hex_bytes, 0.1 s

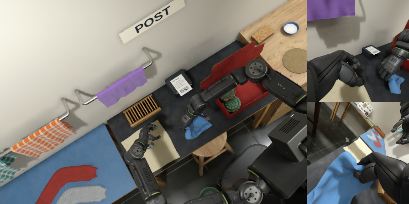R -99 1419 381, -2 100 -1, -81 -2 -58, 2, tips 15 38 101, 18 53 105, 4 51 105, -11 47 102, -24 49 92. L -237 1287 326, 58 79 21, 35 -1 -94, 36, tips 13 -15 105, 18 -63 106, 3 -64 105, -11 -64 102, -23 -66 92. Base. Camera 1502, -18 92 35, 98 19 0

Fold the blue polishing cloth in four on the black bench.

8197BD76C80580A7BFFFF80080080080080080080080080080080080080080080080B7E88247ED8328078DB800800800800800800800800800800800800800800800800800800
